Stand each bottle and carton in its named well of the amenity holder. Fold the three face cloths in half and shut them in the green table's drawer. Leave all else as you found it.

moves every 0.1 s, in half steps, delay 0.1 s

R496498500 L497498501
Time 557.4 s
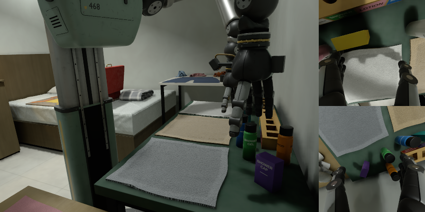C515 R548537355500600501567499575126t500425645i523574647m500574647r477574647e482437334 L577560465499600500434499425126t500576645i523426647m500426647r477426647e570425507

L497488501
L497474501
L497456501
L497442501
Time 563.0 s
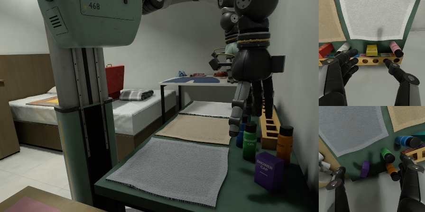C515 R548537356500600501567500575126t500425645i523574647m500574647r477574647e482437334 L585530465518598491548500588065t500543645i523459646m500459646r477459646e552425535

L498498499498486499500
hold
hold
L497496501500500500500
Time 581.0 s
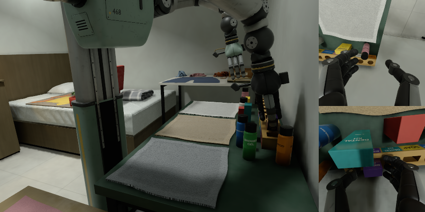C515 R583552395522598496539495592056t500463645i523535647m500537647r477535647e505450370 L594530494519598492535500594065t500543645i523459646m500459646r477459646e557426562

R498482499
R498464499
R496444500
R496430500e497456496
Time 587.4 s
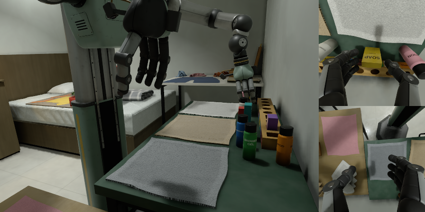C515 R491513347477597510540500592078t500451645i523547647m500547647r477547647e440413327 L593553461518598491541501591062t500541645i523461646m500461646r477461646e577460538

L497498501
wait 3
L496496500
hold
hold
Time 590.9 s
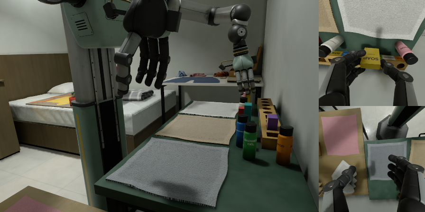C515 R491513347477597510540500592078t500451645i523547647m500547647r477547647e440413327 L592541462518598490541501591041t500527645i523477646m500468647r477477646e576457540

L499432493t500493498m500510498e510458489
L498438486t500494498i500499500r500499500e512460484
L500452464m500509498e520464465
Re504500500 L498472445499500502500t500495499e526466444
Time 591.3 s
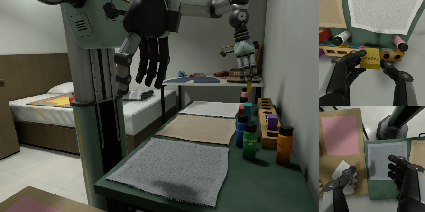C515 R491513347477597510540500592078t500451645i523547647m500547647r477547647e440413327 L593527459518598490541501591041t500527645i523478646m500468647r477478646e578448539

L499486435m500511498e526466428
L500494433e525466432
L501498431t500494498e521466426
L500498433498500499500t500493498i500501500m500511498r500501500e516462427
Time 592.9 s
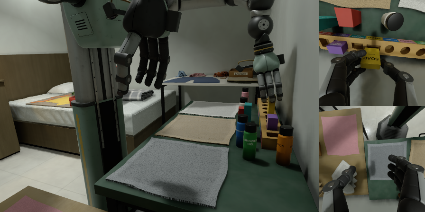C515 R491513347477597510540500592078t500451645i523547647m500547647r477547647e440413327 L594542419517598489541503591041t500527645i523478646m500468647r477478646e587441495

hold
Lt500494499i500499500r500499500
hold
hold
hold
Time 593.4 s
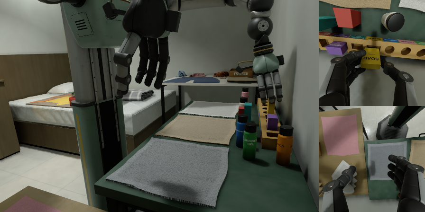C515 R491513347477597510540500592078t500451645i523547647m500547647r477547647e440413327 L594542419517598488541504591041t500528645i523478646m500469647r477478646e587442495

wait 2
L497500505501500498500
L497502510500500496500
L496502509
L497504505501500498500
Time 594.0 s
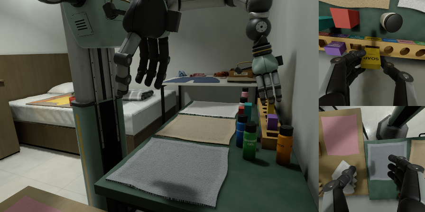C515 R491513347477597510540500592078t500451645i523547647m500547647r477547647e440413327 L594542420519597489541503591041t500528645i523477646m500469647r477477646e587442496

L498504504
L497506501
L497506501
L499506502
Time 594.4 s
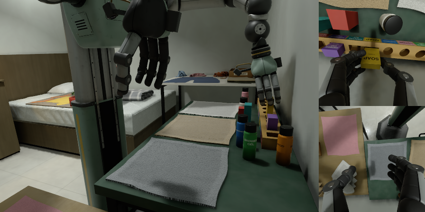C515 R491513347477597510540500592078t500451645i523547647m500547647r477547647e440413327 L594544420519597489541502591041t500528645i523477646m500469647r477477646e587443495

L499506502
L497508501
L497508501
L497508501
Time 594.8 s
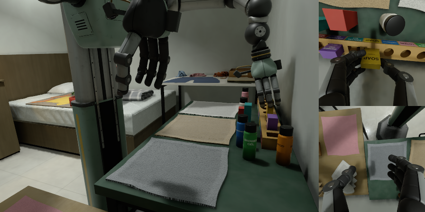C515 R491513347477597510540500592078t500451645i523547647m500547647r477547647e440413327 L594546420520597489541502591041t500528645i523477646m500469647r477477646e587444495

L499506502
L499506502
L499506502
L497506501
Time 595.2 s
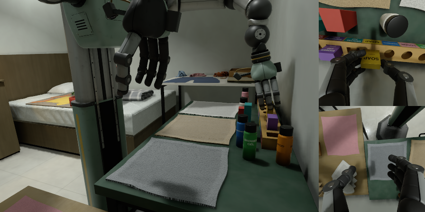C515 R491513347477597510540500592078t500451645i523547647m500547647r477547647e440413327 L594548420519597489541502591041t500528645i523477646m500469647r477477646e587445495

L499506502
L499508502
L498508504
L496506503
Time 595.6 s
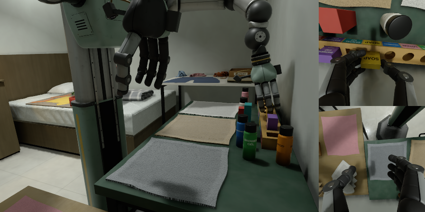C515 R491513347477597510540500592078t500451645i523547647m500547647r477547647e440413327 L594550420519597489541502591041t500528645i523477646m500469647r477477646e587446494

L499506502
hold
L499498502
hold
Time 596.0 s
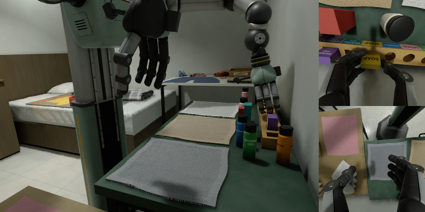C515 R491513347477597510540500592078t500451645i523547647m500547647r477547647e440413327 L594551420520597489541502591041t500528645i523477646m500469647r477477646e587447494

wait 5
Lt500497499m500505499
Lt500501500m500500501
Li500499500m500499500r500499500
Lt500501500
Lt500501500i500498500m500499499r500498500
Lt500502500i500497500m500499500r500497500
Lt500506500i500493500m500495500r500493500
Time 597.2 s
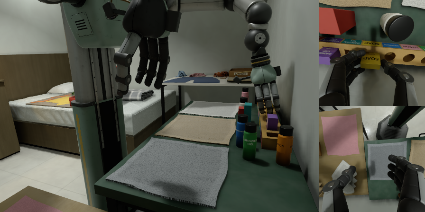C515 R491513347477597510540500592078t500451645i523547647m500547647r477547647e440413327 L594551421519597489541502591045t500529645i523476646m500467647r477476646e587447494

Lt500509500i500489501m500492500r500489501
Li500490501m500494500r500490501
Lt500505500m500498500
hold
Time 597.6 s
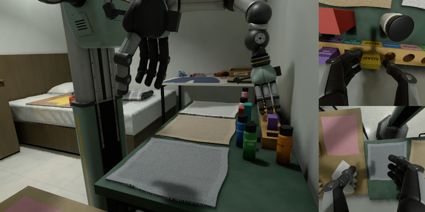C515 R491513347477597510540500592078t500451645i523547647m500547647r477547647e440413327 L594551421519597489541502591058t500537645i523466647m500460647r477466647e587447494

Lm500502500
Li500499500m500503500r500499500
Lm500503499
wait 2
L497484501
L497468501
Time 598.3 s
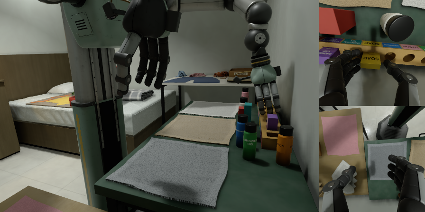C515 R491513347477597510540500592078t500451645i523547647m500547647r477547647e440413327 L594551420519597489541502591056t500538645i523464647m500464646r477464647e587447494

L499448502
L498436504
L496432500
L493434496t500498500i500501500m500502500r500501500
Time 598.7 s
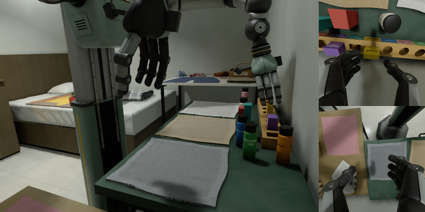C515 R491513347477597510540500592078t500451645i523547647m500547647r477547647e440413327 L594541421520597489541502591056t500538645i523464647m500464646r477464647e587442497

L478448485t500497500i500502500m500501500r500502500
L463462471502502501500t500499500e495472460
L450482462t500497500m500501500e493468443
L447492458t500500499e489472437
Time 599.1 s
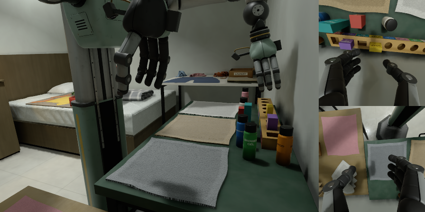C515 R491513347477597510540500592078t500451645i523547647m500547647r477547647e440413327 L590530417519598489541502591054t500536645i523465647m500465646r477465647e587436494

L447498458502502501500t500500499e488486438
L444498459t500501500
L446498460e485494439
L446500460502502501500e480480437
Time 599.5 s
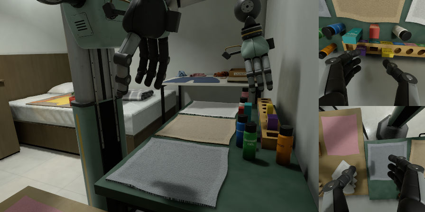C515 R491513347477597510540500592078t500451645i523547647m500547647r477547647e440413327 L578529408519598490542501591053t500536644i523466647m500465646r477466647e584432481

L448506461e479488438
L453518464e481506444
L469538478
L486554493
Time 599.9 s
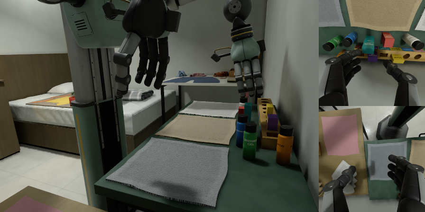C515 R490513347477597510540500592078t500451645i523547647m500547647r477547647e440413327 L567531399519598491543500590053t500537645i523466647m500465646r477466647e580430467

L496550500
L499536502
L501518503
L498504504
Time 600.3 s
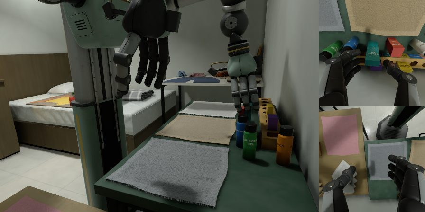C515 R491513347477597510540500592078t500451645i523547647m500547647r477547647e440413327 L565541397518598491543500590053t500537645i523466647m500465646r477466647e579437463

hold
hold
L500498504t500498500i500502500m500501500r500502500
L501498507t500495500i500505500m500505500r500505500
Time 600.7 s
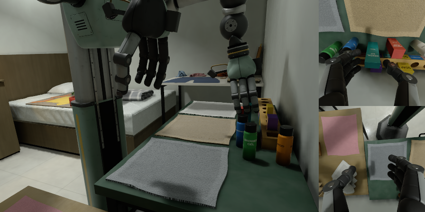C515 R490513347477597510540500592078t500451645i523547647m500547647r477547647e440413327 L565542397518598491543500590053t500537645i523466647m500465646r477466647e579437463

Lt500491500i500509500m500508500r500509500
Lt500489500i500511500m500511500r500511500
Li500507500m500508500r500507500
Lt500496499i500502499m500502500r500502499
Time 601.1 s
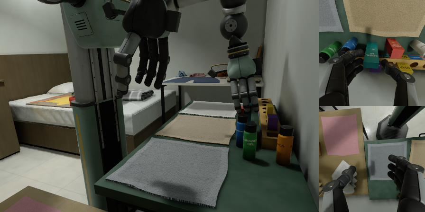C515 R491513347477597510540500592078t500451645i523547647m500547647r477547647e440413327 L565542398518598491543500590040t500530645i523473647m500472646r477473647e580437464

Lt500499500i500501500r500501500
Lm500501500
Lt500496499i500502500m500503499r500502500
Lt500492498i500504499m500505499r500504499
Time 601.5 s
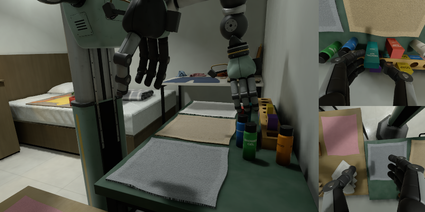C515 R491513347477597510540500592078t500451645i523547647m500547647r477547647e440413327 L565542398518598491543500590035t500527645i523476647m500474647r477476647e580437464

Lt500490497i500505499m500506499r500505499
hold
Lt500492498i500503499m500508498r500503499
Lm500510498
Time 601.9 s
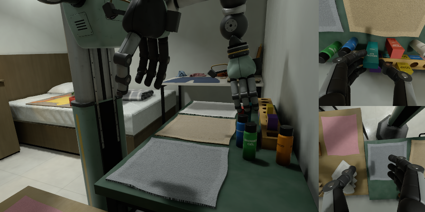C515 R491513347477597510540500592078t500451645i523547647m500547647r477547647e440413327 L565542398518598491543500590031t500523644i523481646m500474647r477481646e580437464

Li500502500r500502500
hold
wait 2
L499484502
L499468502i500501500m500511498r500501500
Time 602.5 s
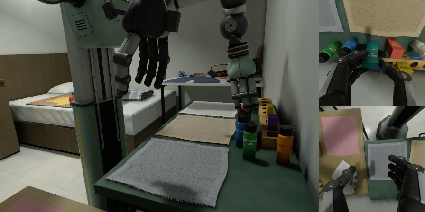C515 R491513347477597510540500592078t500451645i523547647m500547647r477547647e440413327 L565542398518598491543500590031t500522644i523483646m500473647r477483646e580437464

L499450502
L498440504e496458507
L498434504
L501434503e492450507
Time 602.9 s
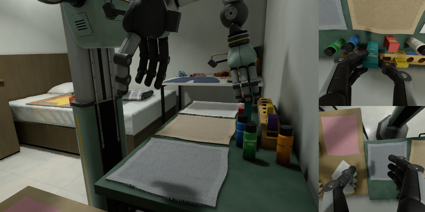C515 R491513347477597510540500592078t500451645i523547647m500547647r477547647e440413327 L565532398518598491543501590031t500522644i523484646m500473648r477484646e579431466

L512438508e494446517
L527448513499500502500t500494499m500512497e499458529
L543466521497500501500e508478542
L554486527497500501500m500511497
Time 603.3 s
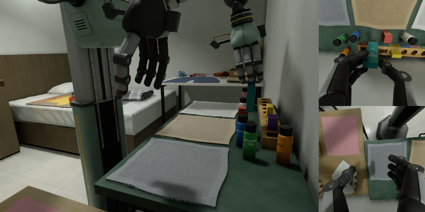C515 R490513347477597510540500592078t500451645i523547647m500547647r477547647e440413327 L568519399518598490543501590031t500522644i523484646m500474648r477484646e579420470

L560496527497500501500m500510497
L560500527496500500500t500494499i500499500m500509498r500499500
L556508526496498500500t500495499
L547520523496498500500m500508498
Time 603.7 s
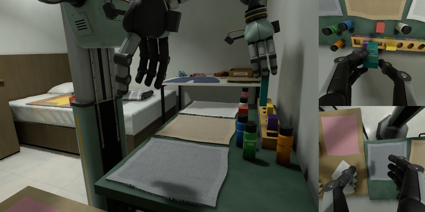C515 R491513347477597510540500592078t500451645i523547647m500547647r477547647e440413327 L581518404517598488543504590031t500523645i523484646m500474647r477484646e582420481

L530540515t500496499i500499500r500499500
L512554508
L503550504m500509497
L499534502
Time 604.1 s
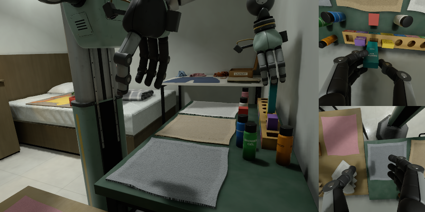C515 R491513347477597510540500592078t500451645i523547647m500547647r477547647e440413327 L588526407517598486542505590031t500523645i523483646m500474647r477483646e584426485

L497516501
Lt500494498m500509498
L498498504
Lt500493498i500501500r500501500
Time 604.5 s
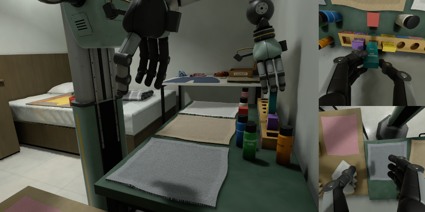C515 R491513347477597510540500592078t500451645i523547647m500547647r477547647e440413327 L589531407517597486542505590031t500524645i523483646m500474647r477483646e584429484

L499500502m500510498
L497502501505500498500
L496504500509498495500
L496506498t500494498
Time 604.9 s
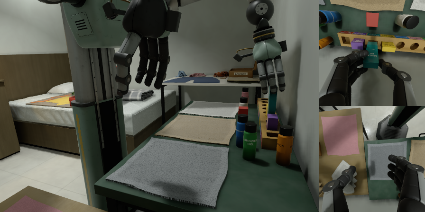C515 R491513347477597510540500592078t500451645i523547647m500547647r477547647e440413327 L589531408518598488542504591031t500523645i523483646m500474647r477483646e584429483

L498508499m500509498
L498508504t500495499i500499500r500499500
L500508504
L499508502
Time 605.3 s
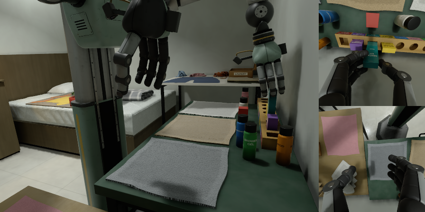C515 R491513347477597510540500592078t500451645i523547647m500547647r477547647e440413327 L588533407519598490542501591031t500523645i523483646m500474647r477483646e584430480

L497508501
L497508501
L499508502
L498508504
